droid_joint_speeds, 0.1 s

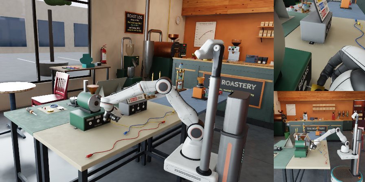R joints -22 33 84 -75 84 130, 746 73 44, 50 -9 -86, -18 -98 0, 0, tips 25 52 154, 26 82 157, 9 64 90, -15 61 80, -32 60 73. Torso joints 347. Base. Camera -329 1309 691, 53 -81 -24, -83 -56 4

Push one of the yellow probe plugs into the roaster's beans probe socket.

[0.00, 0.00, 0.00, 0.00, 0.00, 0.00, 1.00, 0.005, 0.038, -0.017, 0.005, -0.038, -0.016, 0.000, 0.000, 0.000, 0.000, 0.000, 0.000, 0.000, 0.000, 0.000, 0.000, 0.000, 0.000, 0.00]
